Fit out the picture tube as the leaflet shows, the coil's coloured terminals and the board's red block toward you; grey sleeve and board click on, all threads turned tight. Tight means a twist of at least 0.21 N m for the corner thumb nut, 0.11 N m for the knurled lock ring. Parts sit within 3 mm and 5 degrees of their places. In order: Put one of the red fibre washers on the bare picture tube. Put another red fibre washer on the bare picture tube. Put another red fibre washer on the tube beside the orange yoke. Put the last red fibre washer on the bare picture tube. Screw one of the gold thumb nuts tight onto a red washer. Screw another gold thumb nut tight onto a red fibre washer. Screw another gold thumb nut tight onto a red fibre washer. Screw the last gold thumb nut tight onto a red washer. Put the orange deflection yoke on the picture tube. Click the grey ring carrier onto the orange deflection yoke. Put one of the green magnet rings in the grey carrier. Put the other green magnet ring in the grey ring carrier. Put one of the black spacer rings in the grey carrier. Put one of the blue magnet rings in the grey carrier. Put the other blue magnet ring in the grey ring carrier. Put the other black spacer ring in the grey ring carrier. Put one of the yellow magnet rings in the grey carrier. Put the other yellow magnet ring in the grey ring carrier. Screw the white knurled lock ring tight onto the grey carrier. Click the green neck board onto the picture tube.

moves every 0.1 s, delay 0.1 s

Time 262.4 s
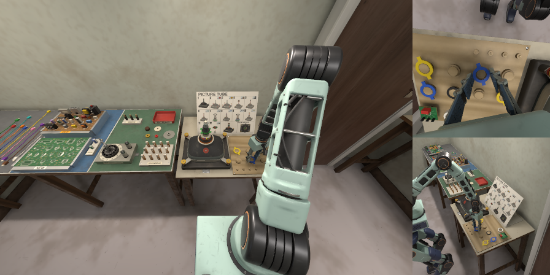C548 R570673366500600500407500464045e553527326

R489463502500504500500
R483456504500507500500
R477454506499510500500
R473456506499513500500
R471458507499515500500
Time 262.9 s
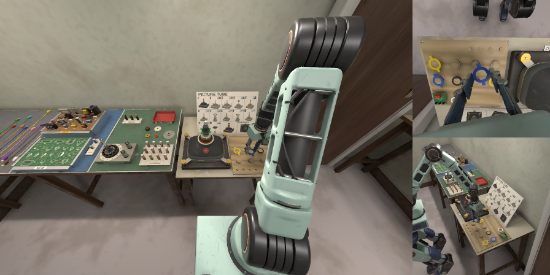C548 R563652368500600501403500474045e543514315

R468460507500515500500
R466461508500514500500
R465462508499515500500
R464464509499515501500
R464466509500515501500
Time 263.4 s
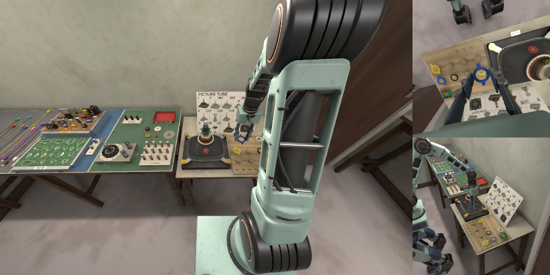C548 R545630372501600500400501502045e531506304

R461466509500515500500
R460468509500514500500
R459470510500514500500
R458472510500515501500
R456475510500514501500
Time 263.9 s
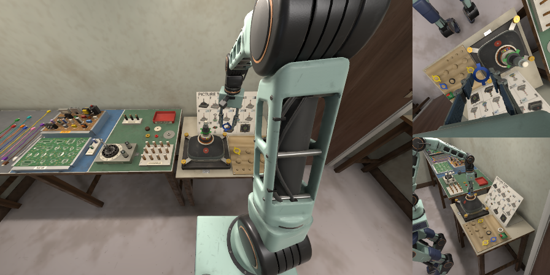C548 R524611377501600500405501530045e524503298

R456479510500513500500
R460489509500509500500
R467500508500505501500
R480510505500503501500
R490517502
